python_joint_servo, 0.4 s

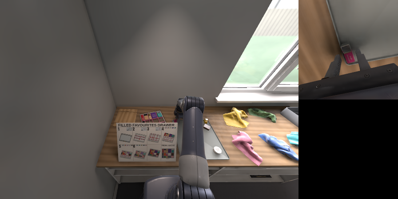R joints 13 74 49 0 57 74, 655 -133 41, 0 0 -100, -100 -6 0, 40. Torso joints 589. Base. Camera 27 152 825, 77 -1 -64, -1 -100 0
arm.servo_j([0.221, 1.296, 0.848, -0.001, 0.996, 1.294])
arm.gripper.move(0.040)
torso.move(0.589)
base.move(0.000, 0.000, 0.000)

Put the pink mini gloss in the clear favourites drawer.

arm.servo_j([0.221, 1.313, 0.843, -0.001, 0.982, 1.293])
